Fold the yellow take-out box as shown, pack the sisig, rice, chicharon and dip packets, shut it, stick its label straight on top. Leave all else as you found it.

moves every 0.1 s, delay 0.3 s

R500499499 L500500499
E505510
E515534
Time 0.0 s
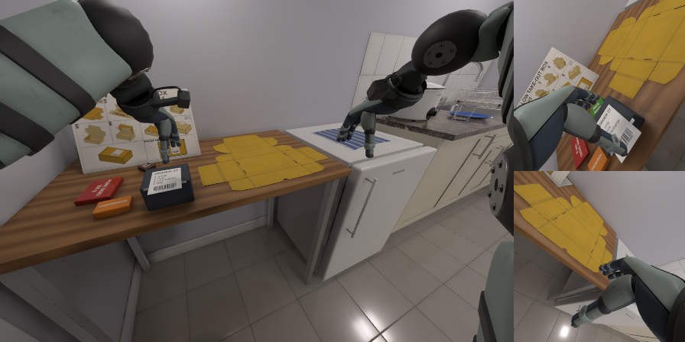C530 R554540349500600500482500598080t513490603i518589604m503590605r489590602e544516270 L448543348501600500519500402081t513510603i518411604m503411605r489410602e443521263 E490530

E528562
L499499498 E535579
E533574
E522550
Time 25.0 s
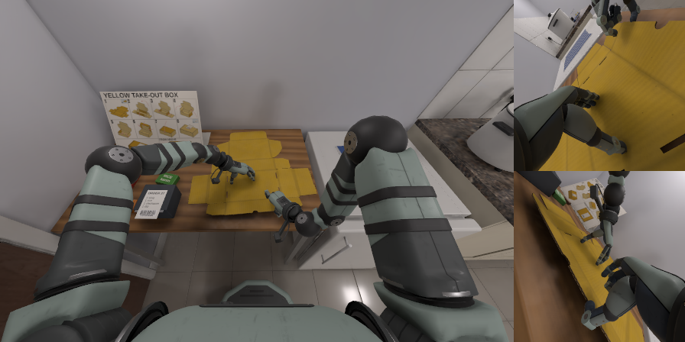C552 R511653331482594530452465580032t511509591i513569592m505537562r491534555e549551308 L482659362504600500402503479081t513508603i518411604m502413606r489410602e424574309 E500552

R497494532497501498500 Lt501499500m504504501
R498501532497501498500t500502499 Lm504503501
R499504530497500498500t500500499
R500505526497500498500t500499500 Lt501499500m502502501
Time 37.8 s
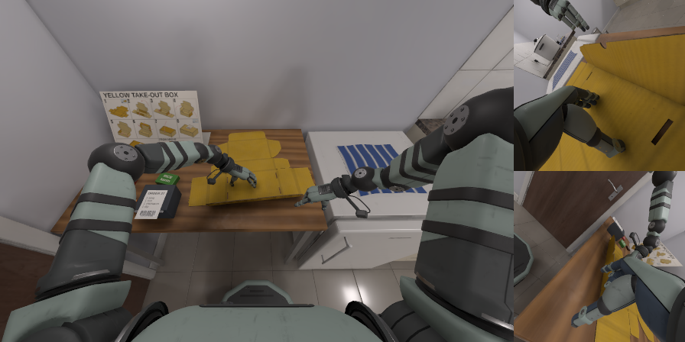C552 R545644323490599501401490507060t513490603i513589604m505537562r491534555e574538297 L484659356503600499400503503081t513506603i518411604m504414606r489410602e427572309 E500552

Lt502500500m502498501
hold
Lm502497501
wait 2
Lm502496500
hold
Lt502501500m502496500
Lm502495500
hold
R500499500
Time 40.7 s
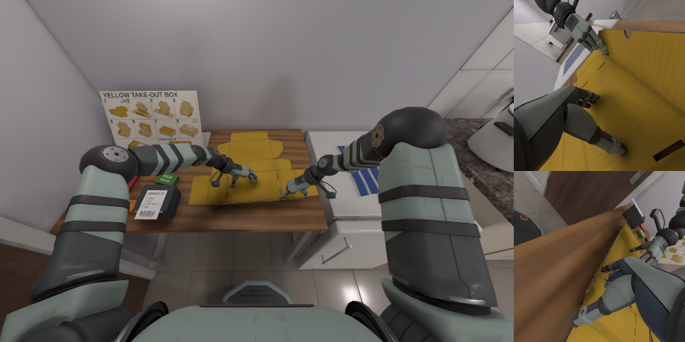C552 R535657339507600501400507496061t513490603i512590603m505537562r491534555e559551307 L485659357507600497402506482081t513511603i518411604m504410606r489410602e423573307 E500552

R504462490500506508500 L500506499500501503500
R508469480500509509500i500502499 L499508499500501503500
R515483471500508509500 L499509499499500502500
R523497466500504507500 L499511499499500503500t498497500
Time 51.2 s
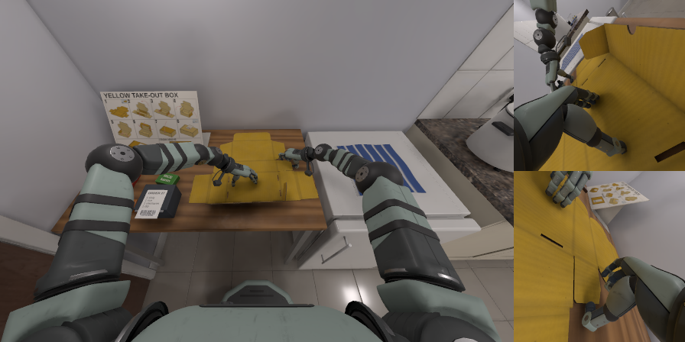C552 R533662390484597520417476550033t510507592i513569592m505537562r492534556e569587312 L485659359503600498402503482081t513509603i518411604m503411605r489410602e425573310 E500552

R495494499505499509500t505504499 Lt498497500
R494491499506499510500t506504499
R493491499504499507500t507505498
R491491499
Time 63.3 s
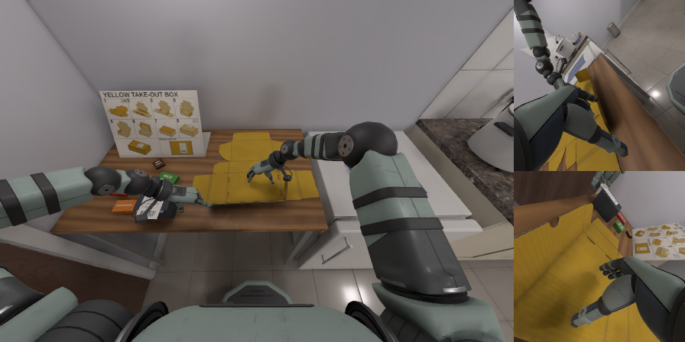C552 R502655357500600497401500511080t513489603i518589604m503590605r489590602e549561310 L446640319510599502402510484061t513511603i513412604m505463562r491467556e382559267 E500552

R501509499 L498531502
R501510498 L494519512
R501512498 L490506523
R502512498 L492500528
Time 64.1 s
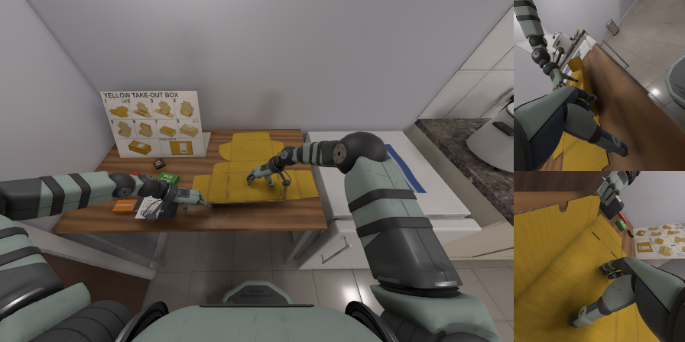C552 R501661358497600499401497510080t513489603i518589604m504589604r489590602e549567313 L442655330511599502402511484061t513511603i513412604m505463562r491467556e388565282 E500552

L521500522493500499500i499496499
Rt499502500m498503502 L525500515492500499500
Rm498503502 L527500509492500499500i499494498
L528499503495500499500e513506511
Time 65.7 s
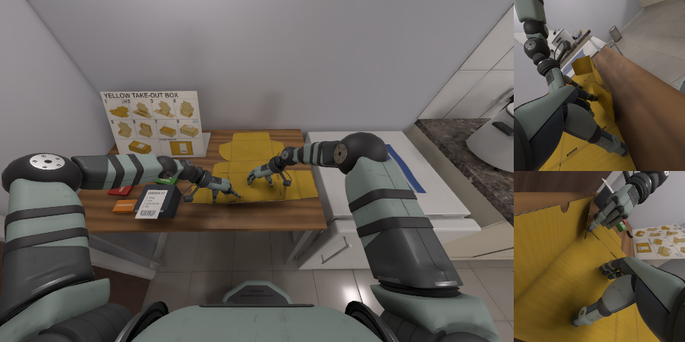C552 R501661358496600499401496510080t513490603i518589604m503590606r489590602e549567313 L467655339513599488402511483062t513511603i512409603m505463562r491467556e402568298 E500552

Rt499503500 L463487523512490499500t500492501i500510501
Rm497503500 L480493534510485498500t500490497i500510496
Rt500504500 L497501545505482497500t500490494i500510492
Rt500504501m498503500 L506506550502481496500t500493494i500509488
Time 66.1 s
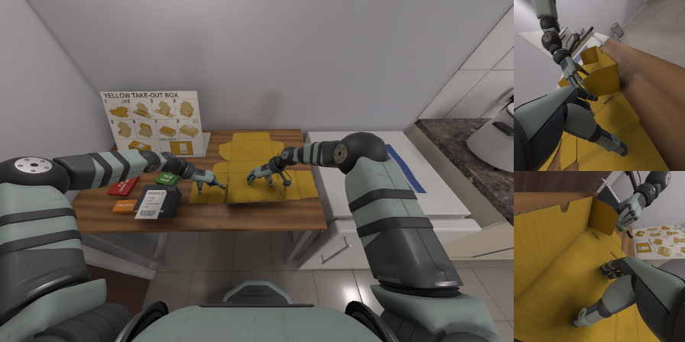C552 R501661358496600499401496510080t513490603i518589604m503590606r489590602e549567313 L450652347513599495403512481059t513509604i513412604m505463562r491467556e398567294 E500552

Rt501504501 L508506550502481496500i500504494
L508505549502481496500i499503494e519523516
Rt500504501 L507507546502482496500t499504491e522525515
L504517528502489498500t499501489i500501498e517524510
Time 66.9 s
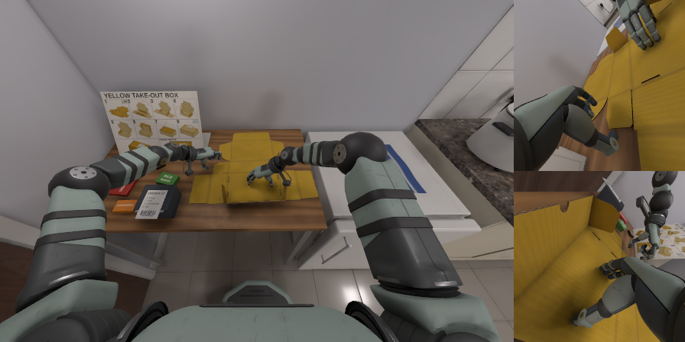C552 R501661358497600499401497510080t513491603i518589604m504590605r489590602e548567313 L449657383519597515424524439035t513494596i513430591m505463562r491467556e407585302 E500552

Rm497502501 L500507500t499499498i500499501m500500501
Lt499499497i500498501m500500501
Li500499500
Rm498502502 Lt501500499
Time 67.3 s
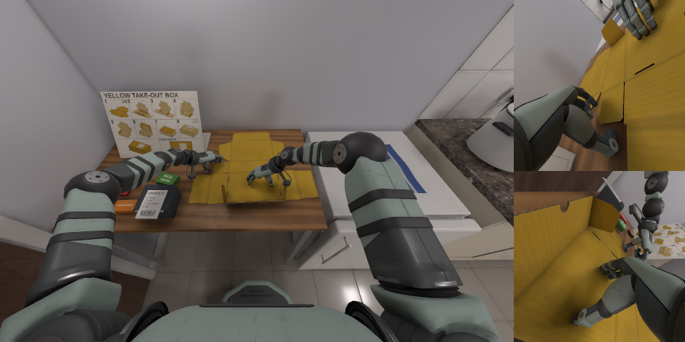C552 R501661358497600499401497510080t513491603i518589604m503590605r489590602e549567313 L449661384519597515425524439032t513492594i513432591m505463562r491467555e408587302 E500552

hold
hold
Rt501503500
hold
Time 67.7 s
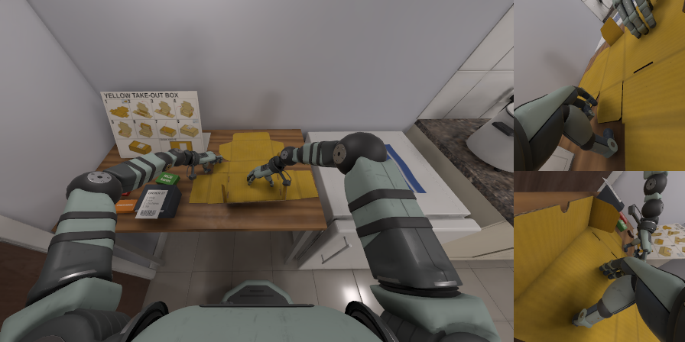C552 R501661358497600499401497510080t512491603i518589604m503590605r489590602e549567313 L449661384519597515425524439032t512491591i513430592m505463563r491467555e409587303 E500552

hold
hold
Rt501502501
hold
hold
Rm498502500 Lt502501500
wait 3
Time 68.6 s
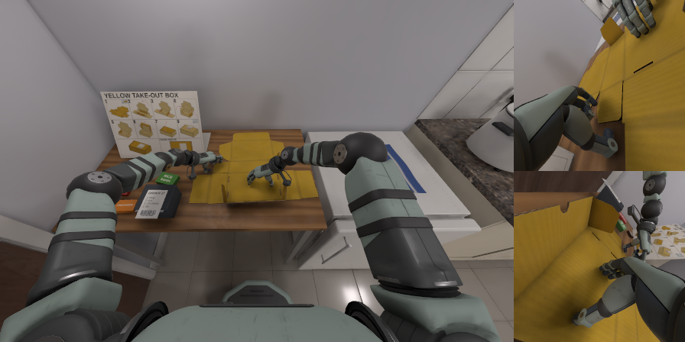C552 R501661358496600499401497510080t513491603i518589604m503589606r489590602e549567313 L449661384518597515425524439032t512491591i513430592m505463563r491467555e409587303 E500552

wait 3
Rm498503500
Rt502502500m498503500 L503504500499500500500
Rm498503501 L507502501497500502500t501501500
L511500502497500504500
L511500502
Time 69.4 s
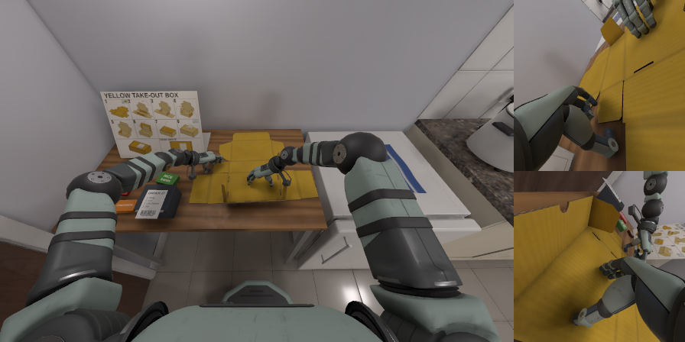C552 R501661358497600499401497510080t513491603i518589604m503589605r489590602e549567313 L449661384518597515425524439032t513491591i513430592m505463563r491467555e409587303 E500552

L508500501
L508500500t500499500
L509499500500501499500t501498500
L508498500502501496500t501497500
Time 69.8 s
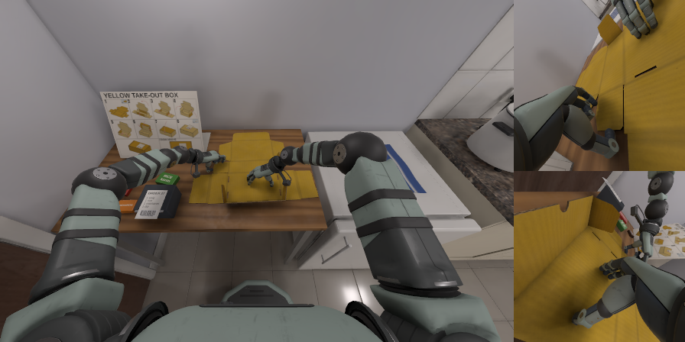C552 R501661358497600499401497510080t513492603i518589604m504590605r489590602e548567313 L452661384514598512424519438033t513493591i513430592m505463563r491467555e412585304 E500552

Rt501502501 L506497500504500494500
Rt500502501 L505497500504500494500t504496499
L505495500505500493500t504495498
Rm498504501 L506491499507500491500t504495498
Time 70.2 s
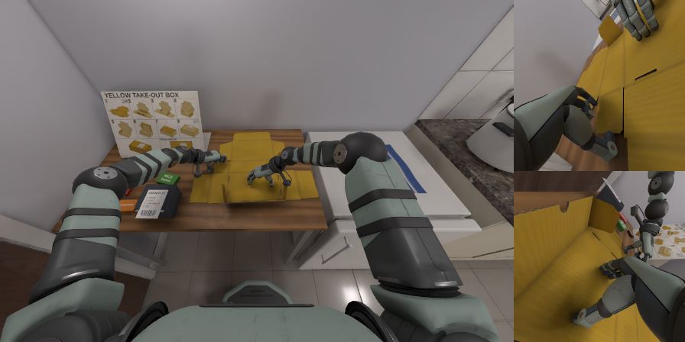C552 R501661358497600499401497510080t514491603i518589604m503589605r489590602e549567313 L454661384517597514424523439034t510494592i513430592m505463563r491467555e411586303 E500552

Rt499503500m499504501 L506490499507500491500t505495498
L507490500t507496498
L509490500
L512489500499501500500t507497498
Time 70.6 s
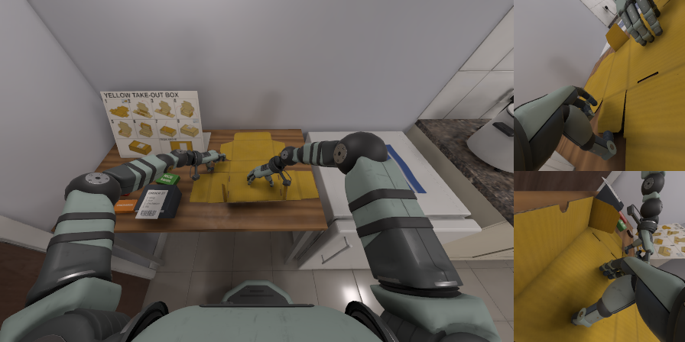C552 R501661358497600499401497510080t514491603i518589604m502589605r489590602e549567312 L454659384526594521427533440033t509492592i513430592m505463563r491467555e408588301 E500552

Rt499502501m500504501 L514489500t507498499
L517488500498501501500
Rt498502500 L520487500498500501500t508499499
Rm501505500 L524488500498500502500
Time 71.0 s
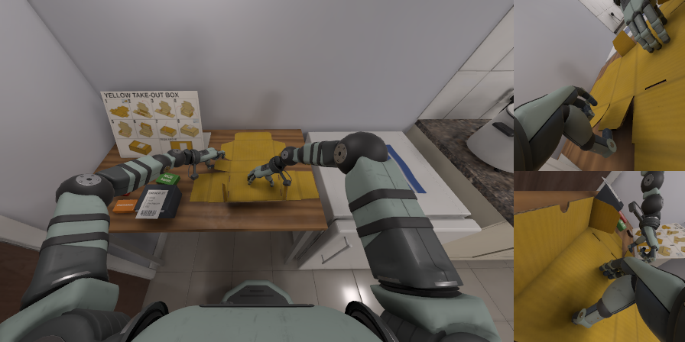C552 R502661358497600499401497511080t514492603i518589604m502589605r489590602e550567313 L454654385528593524428537442030t510490591i513430592m505463563r491467555e406586300 E500552

L527493500497500502500t507500500
Rm502505500 L530498500496500502500t506502500
L532504501496500503500t504504501
L531510500497500504500t503505501
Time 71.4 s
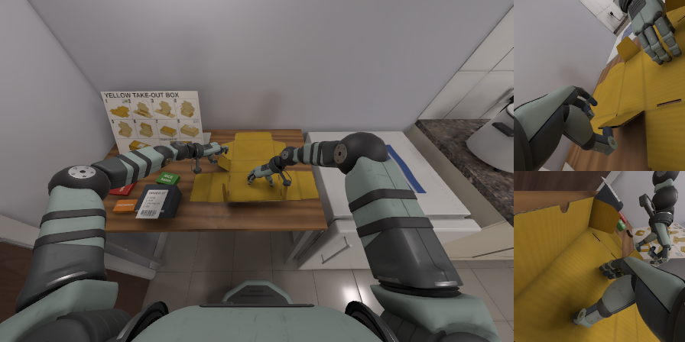C552 R502661359497600499401497511080t513492603i518589604m502589606r489590602e550567313 L460647386526594523427534441029t513488590i513430592m505463563r491467555e408580302 E500552

L528515500497500504500t501507501
L525516501497500503500t499507501
L523512502498500503500t499504500
Rt497501500m502503500 L520516501498500503500t498502500e520514506
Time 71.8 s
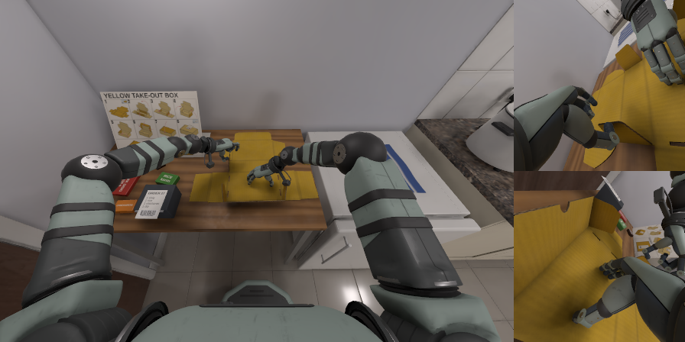C552 R501661359497600499401497511080t514493603i518589604m503591605r489590602e548567313 L472644386522596518425528440027t518486590i513430592m505463563r491467555e415576306 E500552

L517519501t497501500e519515505
Rt496501500 L512519501t497500500e516514504
Rm502502501 L508514501500500500500t497499500e511513502
L503509500
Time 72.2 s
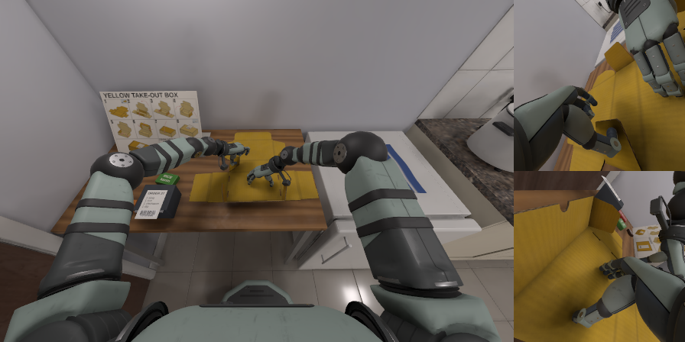C552 R501660358497600499401497511080t514493603i518589604m503591605r489590602e548566312 L482651386517598514424522439034t516494591i513430592m505463563r491467555e424580309 E500552

L497497500t498498499
L487483499501500499500
Rt495502500m502502501 L477473499502500498500
L469475498503500496500
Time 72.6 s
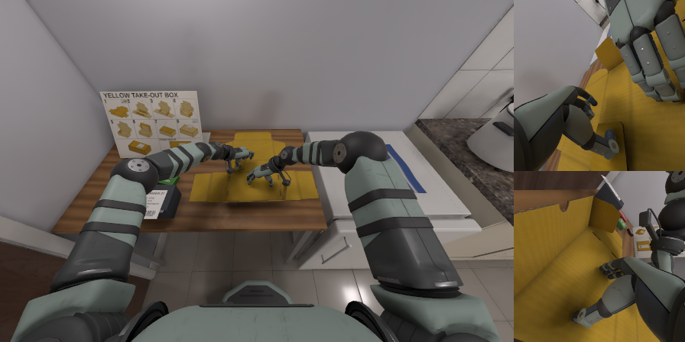C552 R501661358498600499401498512080t514493603i518589604m503591605r489590602e548567312 L486657386516598513424521439034t513493591i513430592m505463563r491467555e428585310 E500552

Rm502501501 L465483497503500495500t501500500
L465491497503500495500
L467493496
L471487494498503502500
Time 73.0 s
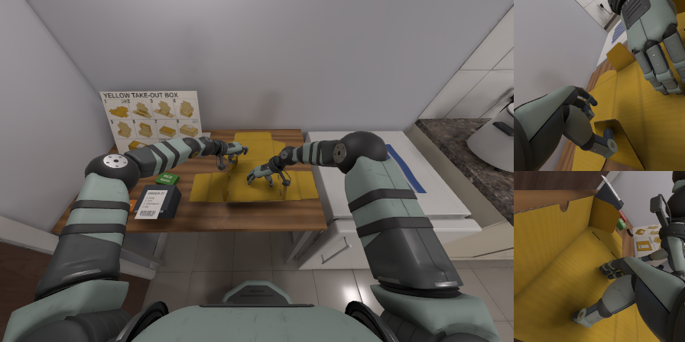C552 R501661358497600499401498512080t514493603i518589604m503591605r489590602e548567312 L477648386519597516425525439032t512491591i513430592m505463563r491467555e419578307 E500552

L472483489496506505500
Rm501500502 L469491480497509504500
L465501474499511501500
L463504473500511500500
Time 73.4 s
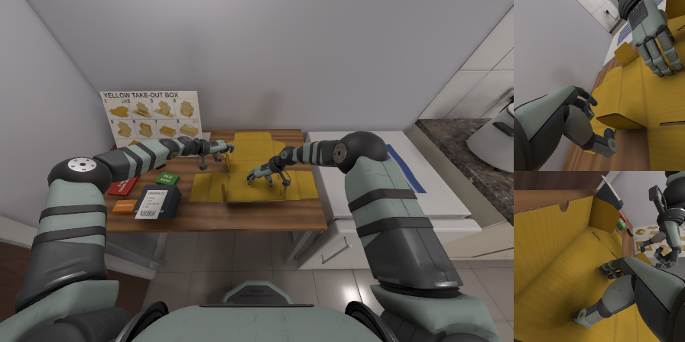C552 R501661358497600499401498512080t513493603i518589604m503591605r489590602e549567312 L463643384522596517424528441032t513491591i513430592m505463563r491467555e409575302 E500552

L464507473499510499500e479505485
Rm502499501 L468514473496508498500
L471521472494505498500
Rm502499501 L473523472493503497500
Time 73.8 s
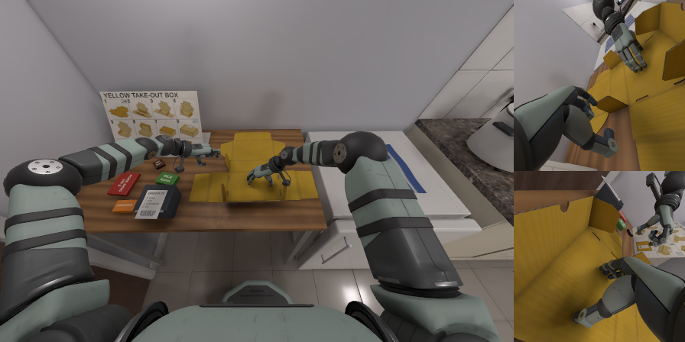C552 R501660358497600499401497511080t513493603i518589604m503591605r489590602e549567312 L446642372521597512415525454032t513491591i513430592m505463563r491467555e397571294 E500552

Rm502499501 L478525475493502497500
Rm502498501 L488528486493501498500
L496527496495500498500
L501518501497500499500
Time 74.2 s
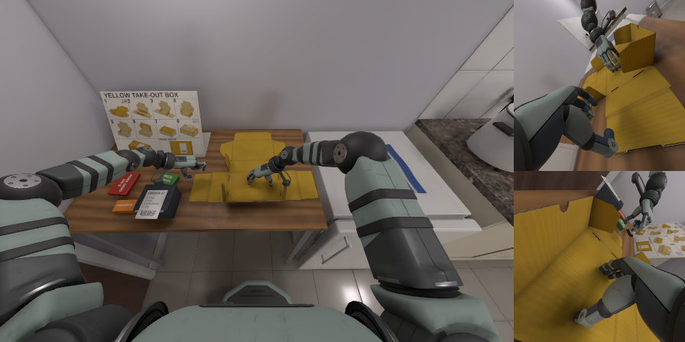C552 R501660358497600499401497511080t512493603i518589604m503591605r489590602e549567312 L434651359526596502413525458032t513491591i513430592m505463563r491467555e391576288 E500552

Rm502498502 L501509501
Rt497502500 L501506500
L500505499
L500503500
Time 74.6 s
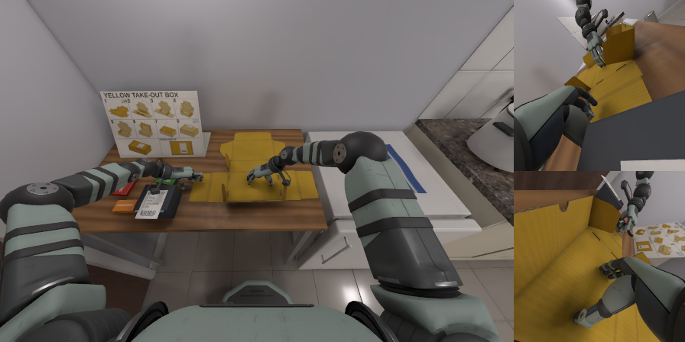C552 R501660358497600499401498511080t513493603i518589604m503590605r489590602e549567312 L432660357528596496413524457032t513491591i513430592m505463563r491467555e394582291 E500552

hold
Rt498501501
Rm502497502
hold
hold
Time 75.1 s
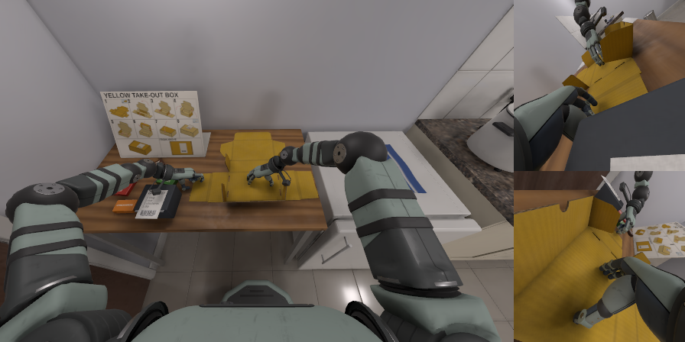C552 R501660359497600499401497511080t512493602i518589604m503591605r489590602e549567313 L432661357528596496413524457032t513491591i513430592m505463563r491467555e394583291 E500552

hold
Rt499502500m502498501
hold
Lt499500501
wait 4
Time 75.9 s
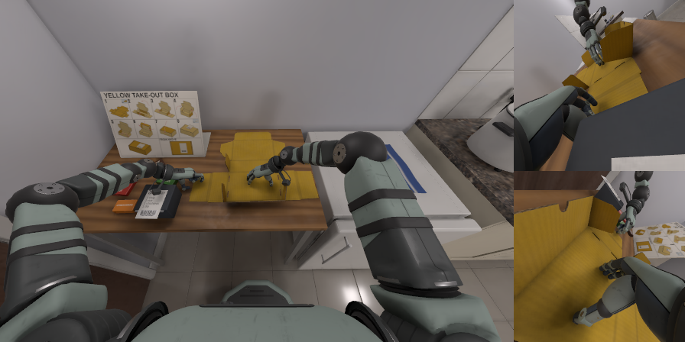C552 R501660359497600499401498511080t513493603i518589604m503590605r489590602e549567313 L432661357528596496413524457032t513491591i513430592m505463563r491467555e394582291 E500552

Lt499501500
hold
hold
Lt498501500
Rt500502500
hold
hold
Rm502497502
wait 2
L504503504499501502500
Rm501496502 L508504509498503504500t499500501
L510503508499503503500
L510503503
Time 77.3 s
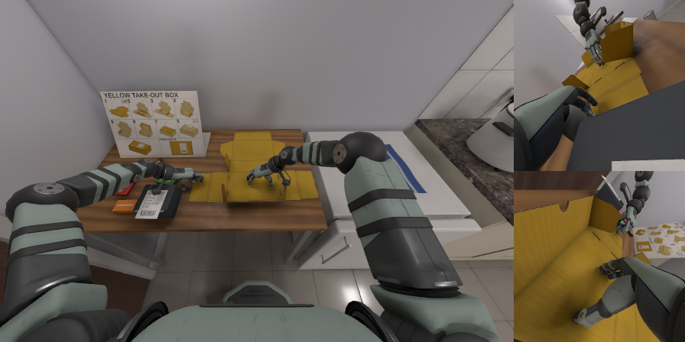C552 R501660359497600499401497511080t513493603i518589604m504590605r489590602e549567313 L432661357528596496413524457032t513492591i513430592m505463563r491467555e394582291 E500552

L509503500
L510503500
L510502500500500498500t499498500
Rt501501501m502497502 L508501500501500495500t500497500
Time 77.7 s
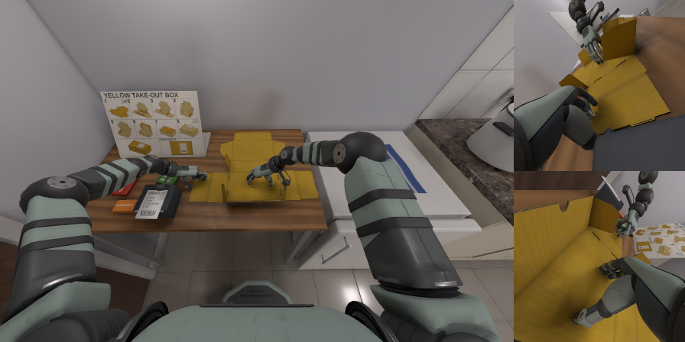C552 R501660359497600499401497511080t513493603i518589604m503590605r489590602e549567313 L435661360523597494411519459033t512493591i513430592m505463563r491467555e398582295 E500552

L507500500503500493500t500495499
L507499500503499492500
L507496500503499490500t501494499
Rm502499501 L508492501505499488500t501493499
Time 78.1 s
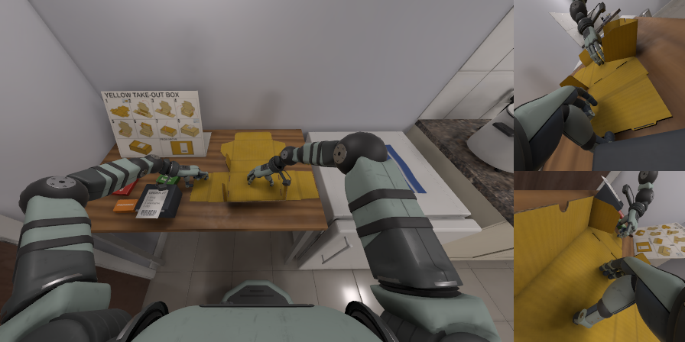C552 R501660359497600499401497511080t513492603i518589604m503589605r489590602e550567313 L436661360526596494411521459035t511495592i513430592m505463563r491467555e398582295 E500552

L508489501504499491500t502493498
Rt500503500m502501501 L509489500t502492498
L512488500501500499500t503492498
Rm502502502 L514487500501500501500t504493497
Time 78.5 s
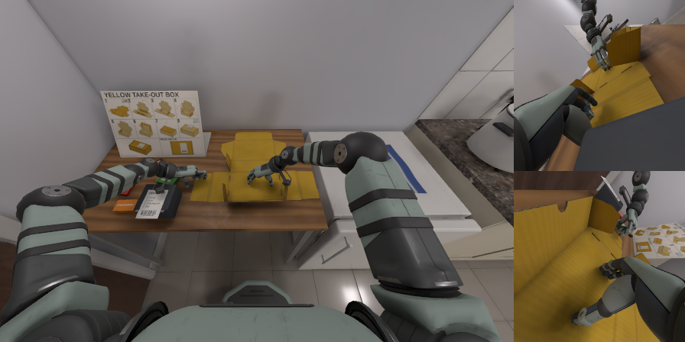C552 R502660359497600499401497511080t513491603i518589604m504587605r489590602e550567312 L436659360539592501416536459035t510494592i513430592m505463563r491467555e394586290 E500552

Rm502504502 L516486500502501502500
Rm502508501 L516486500505501504500
Rt499500501m501511501 L518486500506500505500t503497499
Rt499499500m501513500 L521487500505500504500t502498499e498489498
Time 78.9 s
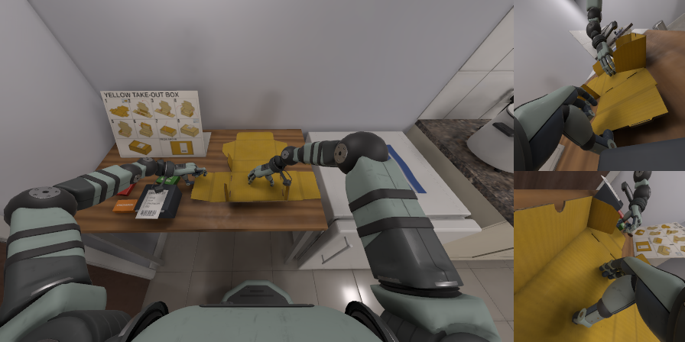C552 R502660359497600499401497511080t513493603i518589604m504583605r489590602e550567313 L438654360539592502416537459031t511490591i513430592m505463563r491467555e393583290 E500552

Rt499500500m501515500 L523491500504501504500
Rt500501500m502517499 L524496501503501504500t501501500
Rm502519499 L523500501501500503500
Rm502519498 L520504500500500503500t499501501i500501500
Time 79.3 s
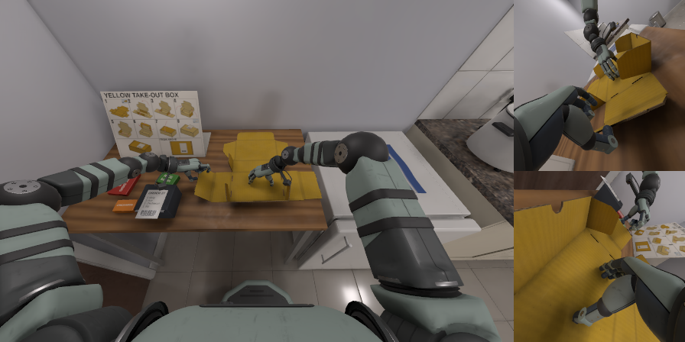C552 R502660359497600500401497511079t513493603i518589604m503581606r489590602e550567313 L443647360533594509414534462028t514487590i513430592m505463563r491467555e392576289 E500552

Rm501512497 L508513494499505504500t499497501i500504500
Rt503502500 L496522486498510505500t500494501i501508500
Rm500499500 L492523486496508508500t501493501i501510500
L495520490495504510500t502497502i501511500
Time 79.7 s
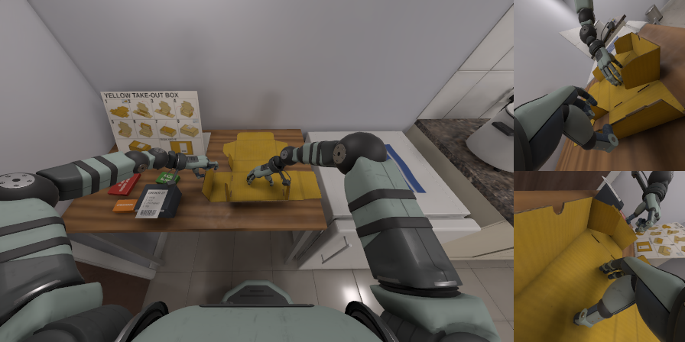C552 R501661359498600499401498511080t511492603i518589604m504597605r489590602e549567313 L451644361527595512412530464027t515486590i513431592m505463563r491467555e393572291 E500552

Rm499495502 L497502500498501509500t499507501i501511500
Rt503502501m498492503 L497498500498500507500t499508500i501511500
Rm498490503 L498498499498500504500t500501499i500502498m500500499
Rm498488503 L499499500499500502500t501490497i501505495m500500497r500499498
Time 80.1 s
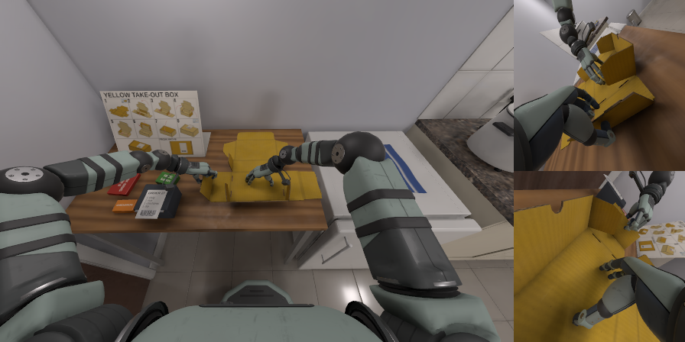C552 R501661358500600498401500510080t512491602i518589604m505601603r489590602e548567312 L448651356517598505406518472014t514479590i514441592m505463563r491467555e396570292 E500552

Rm498486503 Lt502482494i502510492r500500497
Rm498485504 Lt502483494i502511493m500500497
Rm498484504 Lt501491497i501505498m500500497r500500498
Ri500499500m498482503 Lt501490496i500502501r500500498
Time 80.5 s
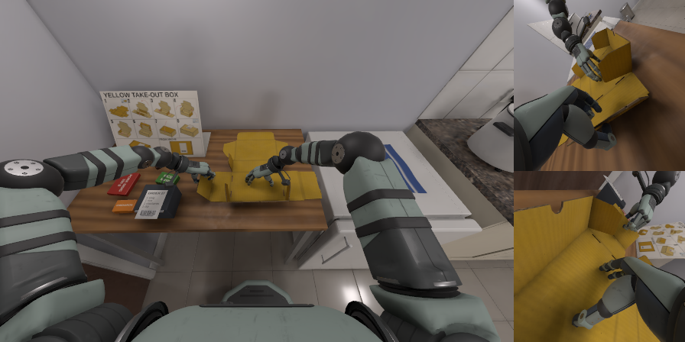C552 R501661358499600498400499510080t512490602i518589604m505599603r489590602e548567312 L447650355510599503405511472010t514479590i516450589m505463561r491466554e398567293 E500552

Ri500498500m498481503 Lt501491495i500502501m500500497r500499498
Rt504504501i500497501m499480503 Lt503484492i502509498r500499498
Ri500495502m499480503 Lt503483492i502510497r500499498
Ri500500501m499480503 Lt503482491i502511496m500500498r500499498
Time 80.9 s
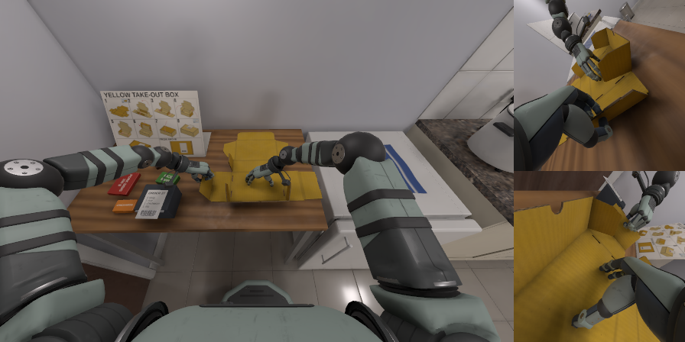C552 R501661358498600499400498510080t512489602i518588604m504597603r489590602e549567312 L447650355510599503405510472000t514472588i517458585m505463558r491465551e398567293 E500552

Rt504504501i500501500m499480503 L504496500499500502500t503481489i502511494m500500498r500499498
Ri500502499 L506492500499500505500m500500498
Ri500502499m500482503 L509487501498500508500i503512492m500500498r500500499
L513483501497499511500
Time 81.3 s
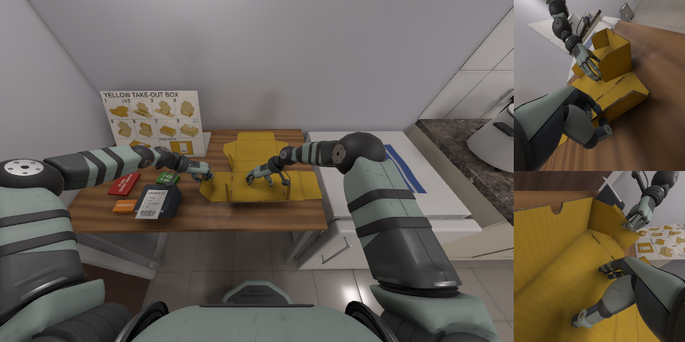C552 R501661358498600499400498510080t513489602i518586605m503592604r489590602e549567312 L447650355510599503405511472000t514472590i517459588m505463556r491464549e398567293 E500552

L519480502496499513500
L523479502496500514500
L527480502496500515500
Rt502503501 L531483503496500516500
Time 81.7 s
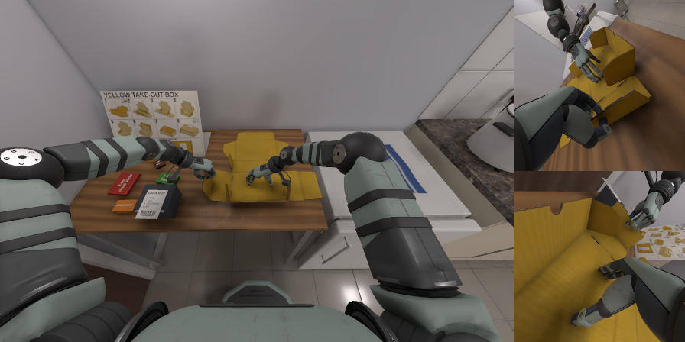C552 R501660358497600499401497510080t514490603i517585605m503588605r489590602e549567312 L451644355497600499404497472000t514471591i517459589m505462554r491464547e406558296 E500552

Rm500485503 L534488503496500514500
Rt501503501m500486503 L535493503497500510500t503483489i502511491
L513496502499500501500t501492496i501504496e509502504
Rt501504500 L485499501502499492500t501498500i500500499e472507494
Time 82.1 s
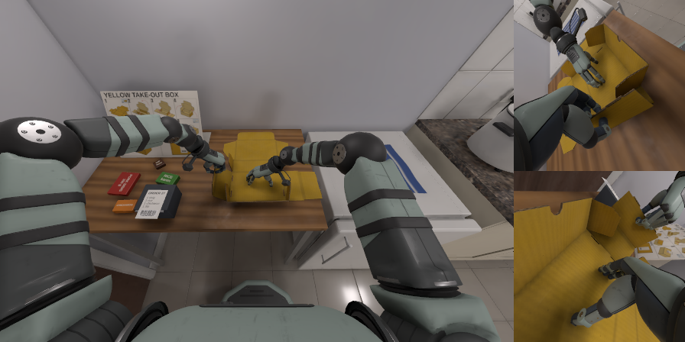C552 R501660358497600499401497510080t514490603i517585605m503588605r489590602e549567312 L460637356477597494407476473000t513471591i517459589m505462553r491464547e418550301 E500552

Rt501503500m500486502 L466505500504498486500t501499500i500499500e452513487
Rm500486502 L461508499504499483500t500499500
Rt500503501 L466506499504500483500t500499499
Rm500488502 L475500499504500485500t500500499i500499500
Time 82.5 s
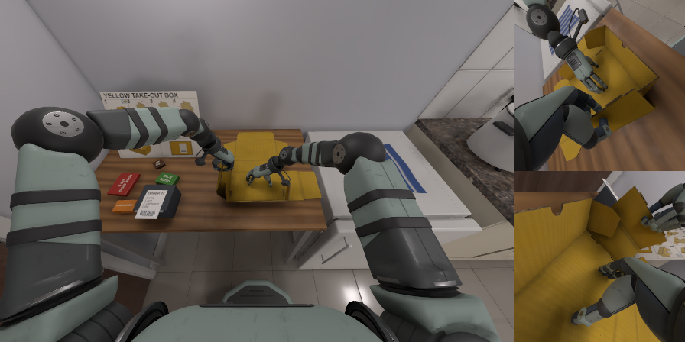C552 R500660358496600499401496510080t514492603i517586605m503589606r489590602e548567312 L462635356476597494407475473000t513473592i517460589m505462553r491464547e416550300 E500552

L484485499502500491500t500504499i499495500
Rt499503501 L492472501501500497500t500508499i498488500m500500504r500501503
Rm500490502 L505475516503503503500t500509499i497485501m500500505r500502505
L518489535506507507500t500509501i498486502m500500505r500502506
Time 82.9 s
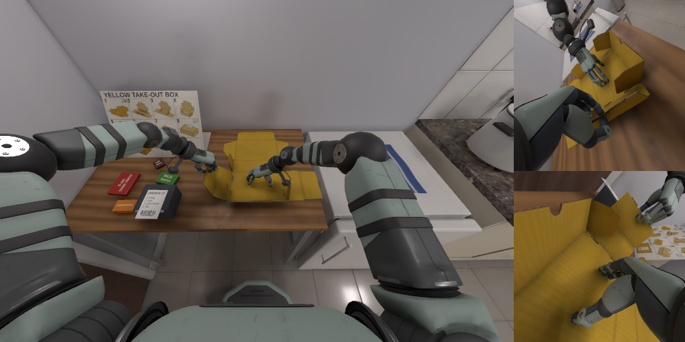C552 R501660358496600499401496510080t514491603i517586605m503587606r489590602e549567312 L451636356497600499404497472000t513473592i517458590m505462553r491464547e403556294 E500552

L526501545507508508500t500509500i499488501m500500505r500501505
Rt499503500m501490501 L528507545507507508500t499509500i499489500m500501504
Rm501491501 L528512542508505508500t499509502i499490500r500500502
Rt498502500 L527515540508504507500t500505501
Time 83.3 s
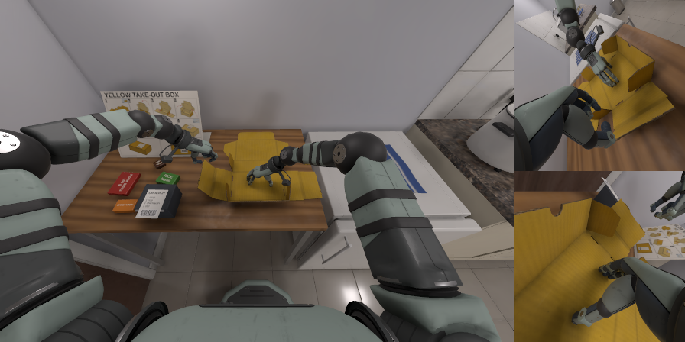C552 R501660358497600499401497510080t513492603i517586605m502588606r489590602e550567313 L452627363496600505403497476017t513482591i514443591m505463558r491466552e408552296 E500552

Rm501491502 L519511527506502505500t500501500m500500501
L508504510
Rt497502500 L500500501t500499499
Rm500491502
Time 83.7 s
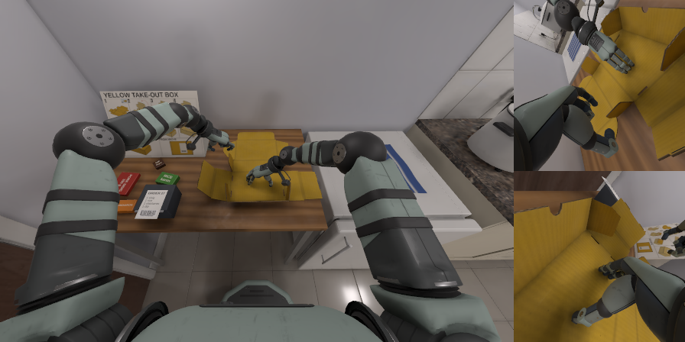C552 R500660358497600499401497510080t514492603i517586605m503589605r489590602e549567312 L463632382485598516402488484033t513492592i513431591m505464562r491466555e429560308 E500552

hold
hold
Rt497502500m501492502 L501501500
L501501501
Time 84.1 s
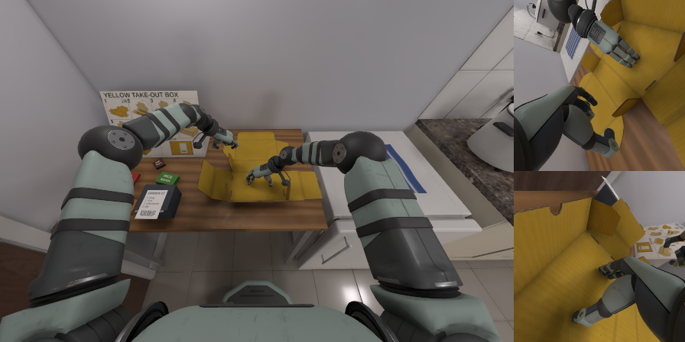C552 R501660358497600499401497511080t514492603i517586605m503589605r489590602e549567312 L465633385484597518402486484032t513491591i513430591m505464562r491466555e432561309 E500552

L500501501
L500501500
hold
Rt496502500m501492503
hold
